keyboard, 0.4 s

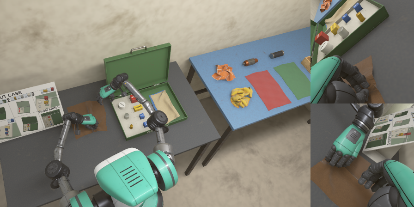R -138 1487 954, 0 100 0, -93 0 -36, 47, tips 15 16 124, 21 78 125, 4 77 126, -12 78 122, -28 80 109. L -221 1615 828, 5 100 3, -92 6 -39, 0, tips 16 -45 121, 21 -58 125, 5 -56 124, -12 -54 122, -28 -55 109. Base. Camera 1637, 10 83 54, 99 -12 0

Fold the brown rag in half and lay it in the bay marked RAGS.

R> x1 L> d6 r9 s15 k1 j2 ring 0 1 0
